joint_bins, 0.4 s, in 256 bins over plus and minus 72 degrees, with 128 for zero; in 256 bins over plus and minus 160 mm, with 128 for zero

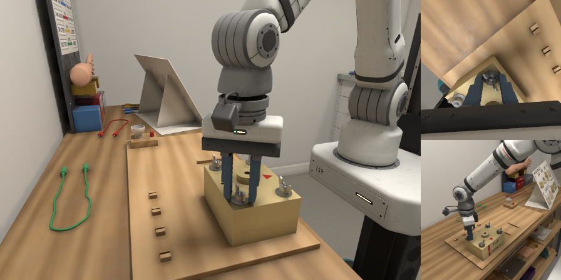R joints -21 23 106 0 51 145, 530 183 103, 0 0 -100, 83 -56 0, 28. Torso joints 467. Camera 692 520 328, -30 -89 -35, -95 32 0

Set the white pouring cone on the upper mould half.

131 124 126 128 134 119 130 128
